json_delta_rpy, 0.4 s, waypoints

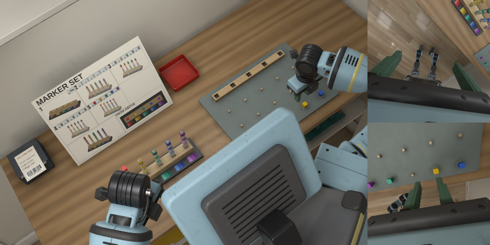R 235 -586 112, 1 0 -100, -49 -87 0, 32. L 422 54 423, 0 0 -100, 0 -100 0, 110. Base. Camera 92 228 1481, 30 -36 -88, -89 -43 -13

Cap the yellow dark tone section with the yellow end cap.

{"right": {"position": {"x": -13.7, "y": -18.1, "z": -56.4}, "rotation": {"roll": -0.3, "pitch": 0.0, "yaw": -0.1}}, "left": {"position": {"x": 0.2, "y": 0.0, "z": 0.2}}}
